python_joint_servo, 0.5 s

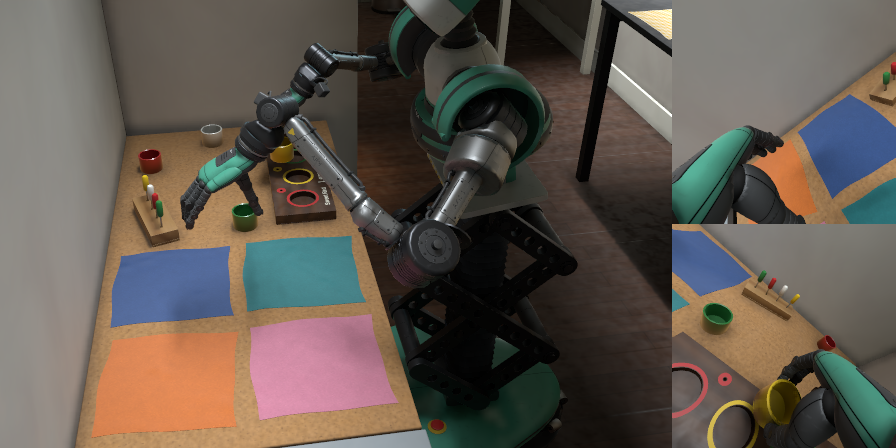R joints 17 59 -14 144 39 -88 47, 405 -208 904, -1 0 -100, 100 6 -1, 49, tips 15 15 124, 24 79 125, 6 79 126, -10 43 56, -22 41 51. L joints 58 49 -25 113 50 -98 34, 540 254 1026, 0 0 -100, -100 0 0, 96, tips 15 12 123, 21 -106 124, 4 -106 125, -12 -107 122, -28 -104 102. Torso joints 221. Base. Camera 500 1403 1763, -11 -82 -56, -99 15 -1
right.servo_j([0.305, 1.025, -0.246, 2.509, 0.689, -1.540, 0.822])
right.gripper.move(0.049)
right.move_thumb(0.015, 0.015, 0.124)
right.move_index(0.024, 0.079, 0.125)
right.move_middle(0.006, 0.079, 0.126)
right.move_ring(-0.010, 0.043, 0.056)
right.move_little(-0.022, 0.041, 0.051)
left.servo_j([1.018, 0.847, -0.435, 1.967, 0.871, -1.718, 0.585])
left.gripper.move(0.096)
left.move_thumb(0.015, 0.012, 0.123)
left.move_index(0.021, -0.106, 0.124)
left.move_middle(0.004, -0.106, 0.125)
left.move_ring(-0.012, -0.107, 0.122)
left.move_little(-0.028, -0.104, 0.102)
torso.move(0.221)
base.move(0.000, 0.000, 0.000)

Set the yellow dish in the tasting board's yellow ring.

right.servo_j([0.152, 1.128, -0.102, 2.499, 0.891, -1.307, 0.541])
right.gripper.move(0.034)
right.move_thumb(0.016, 0.029, 0.122)
right.move_index(0.023, 0.072, 0.125)
right.move_middle(0.006, 0.071, 0.123)
right.move_little(-0.021, 0.041, 0.052)
